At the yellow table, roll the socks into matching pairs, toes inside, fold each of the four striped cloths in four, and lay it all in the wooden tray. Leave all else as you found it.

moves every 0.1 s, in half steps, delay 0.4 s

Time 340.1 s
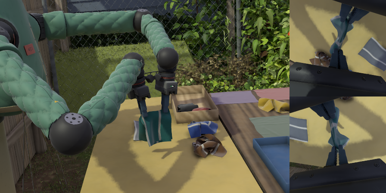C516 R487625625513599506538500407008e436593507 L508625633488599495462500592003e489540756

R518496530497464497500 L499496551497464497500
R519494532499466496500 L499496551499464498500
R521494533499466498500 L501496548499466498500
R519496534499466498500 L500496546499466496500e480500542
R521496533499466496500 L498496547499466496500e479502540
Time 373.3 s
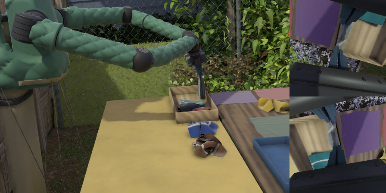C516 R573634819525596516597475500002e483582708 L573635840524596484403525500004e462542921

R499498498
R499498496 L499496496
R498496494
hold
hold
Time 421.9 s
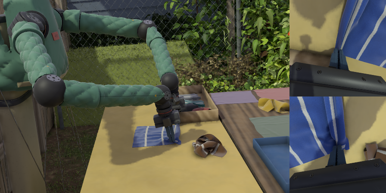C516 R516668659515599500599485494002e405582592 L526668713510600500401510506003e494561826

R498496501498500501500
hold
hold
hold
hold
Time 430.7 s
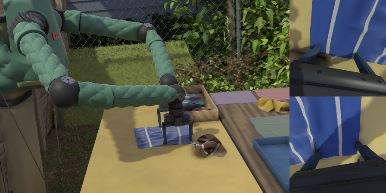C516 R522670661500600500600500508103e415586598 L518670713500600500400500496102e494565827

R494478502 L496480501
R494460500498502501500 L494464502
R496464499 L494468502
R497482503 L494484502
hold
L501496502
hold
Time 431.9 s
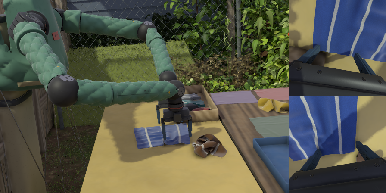C516 R521665661500600500600500507104e414584597 L518666713500600500400500496102e494562829

R450490495 L458490501e499500492
R451496497500502500500 L460496498
R460502498500502500500 L469502501
R472502498 L477500501
R485500500 L488500502
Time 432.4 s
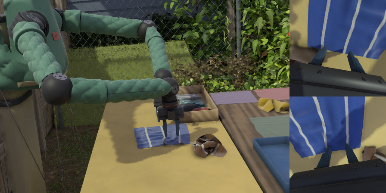C516 R514662660500600500600500506041e409581594 L511663713500600500400500496061e494561830

R494498502 L494498502
hold
hold
R498504501500502500500 L498504501
R497512499 L498510501
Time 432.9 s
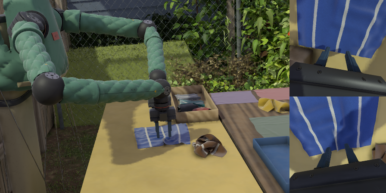C516 R507662659500600500600500505041e403579590 L505663712500600500400500496047e494561830

R496520499500502500500 L496518501
R496524499500502500500 L496522501499502498500
R497520499500502500500 L496520499
R497512499 L497512499
R498504501 L498504501
hold
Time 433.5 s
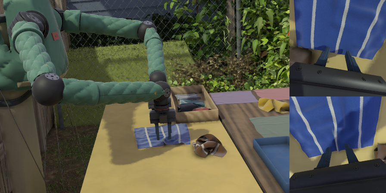C516 R506665658500600500600500504041e403580591 L505666712499600500400499496047e494562829

hold
hold
R496498501 L498498501
R496500501 L498500501
R499502503 L498502501
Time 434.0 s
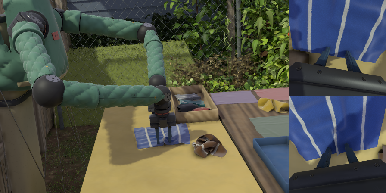C516 R506669658500600500600500503041e403582591 L505669712500600500400500497047e494565828

R499502503 L499502503
R499502503 L499502503
hold
hold
hold
hold
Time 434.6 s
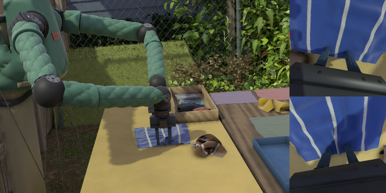C516 R506670658500600500600500503041e403582591 L505670712500600500400500497047e494565828

R498500501 L499500503
R498502501 L499502503
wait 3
R498502501500500500490 L499502503500500500490
R498502501500500500490 L499502503500500500490
R498502501500500500490 L499502503500500500490
L499502503500500500490
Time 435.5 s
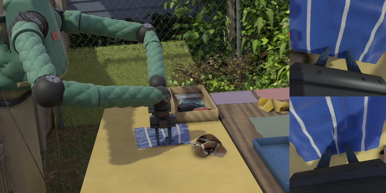C516 R506670658500600500600500503041e403582591 L505670712500600500400500497047e493566828

R496502501500500500490 L499502503500500500490
R496502501500500500490 L499502503497500499490
R498502501500500500490 L497502503497500499490
R499502503500500500490 L497502503500500500490
R499502503500500500490 L498502501500500500491
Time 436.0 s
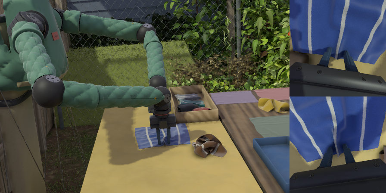C516 R506670658500600500600500503031e403582591 L505670712500600500400500497032e493566828

R496502501500500500492 L498502501500500500491
R496502501500502500494 L499502503500500500492
hold
hold
hold
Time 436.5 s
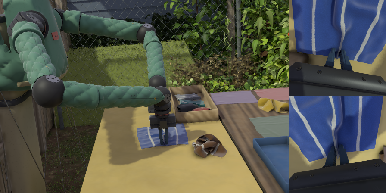C516 R506670658500600500600500503012e403582591 L505670712500600500400500497017e493566828

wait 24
R496504501
hold
R496502501
hold
hold
hold
hold
hold
hold
hold
hold
hold
hold
hold
hold
hold
hold
hold
hold
hold
hold
hold
R496488501 L499486503
R498472501 L499470503
R499450503500498500500 L499448503500502500495
R497434505 L495436504499502498493
R497430503499500496500 L497432503501500496500e506466498
R498452501 L496454501e504476492
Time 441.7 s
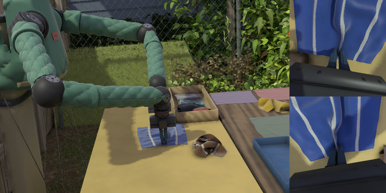C516 R506670658500600500600500502003e403582591 L505670712500600500400500497007e493565828

R498482501 L498482501499500498500
hold
R501498502
hold
hold
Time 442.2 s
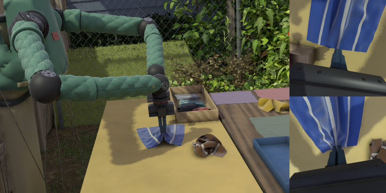C516 R506656658502600500600498502003e401577589 L505656712502600500400502497000e495557830

L497500503500500500540
L497506503500500500540
L498514501501502502540
L498518501499502503526
L498516501499502503500
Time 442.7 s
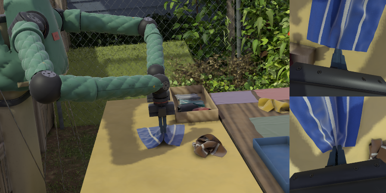C516 R506657658502600500600498502003e401577589 L505656712502600500400502498000e495557831

L499510503
hold
hold
L499498503
hold
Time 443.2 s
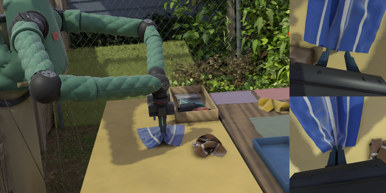C516 R506657658502600500600498503003e401577589 L505660712501600500400501499043e495560830

hold
hold
L498496501
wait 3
L498504501
L498510501
L496516501
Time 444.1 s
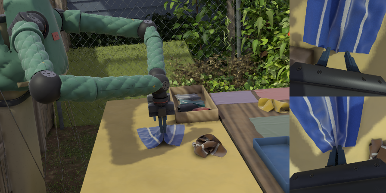C516 R506657658502600500600498503003e401577589 L505661711500600500400500499043e495560830

L499520503
L499522503
L499522503500500500500
L498518501
L496512501e497510484
L496504501
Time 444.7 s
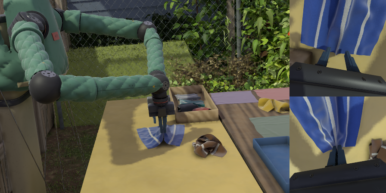C516 R506657658502600500600498503003e401577589 L505665711500600500400500499043e494563829

hold
hold
hold
L499498503
L499500503
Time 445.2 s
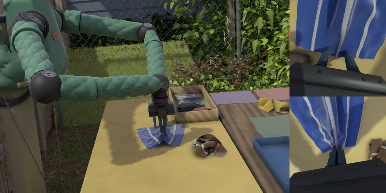C516 R506657658502600500600498503003e401577589 L505669711500600500400500499043e494565828

L499502503
L498502501
L498502501
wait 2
L499498503500500500490
L499500503500500500490
